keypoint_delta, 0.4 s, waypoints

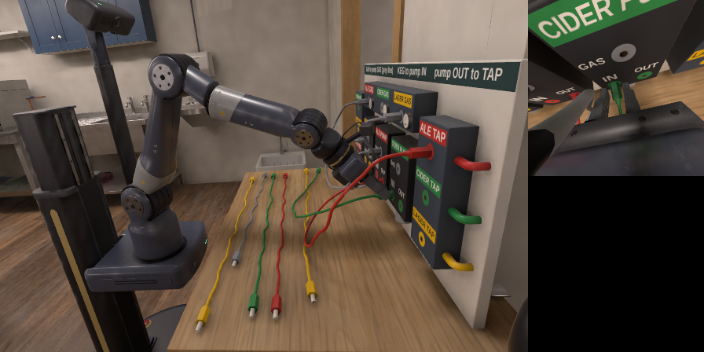R 243 286 620, 71 70 -6, -10 1 -100, 26. Base. Camera 404, -3 34 94, 99 10 0

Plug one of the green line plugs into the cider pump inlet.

R485496503500501493500500502 B500500500
